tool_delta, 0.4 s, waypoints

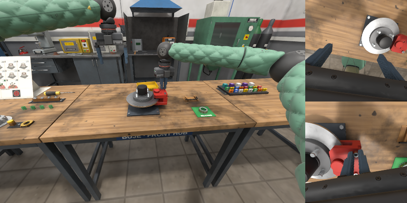R 68 290 643, 0 100 0, 94 0 33, 12. L -193 122 581, 0 100 0, 99 0 10, 110. Base. Head -6 31. Camera 410, 0 53 85, 100 0 0

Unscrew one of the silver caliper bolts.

R500500500500500398488 B500500500
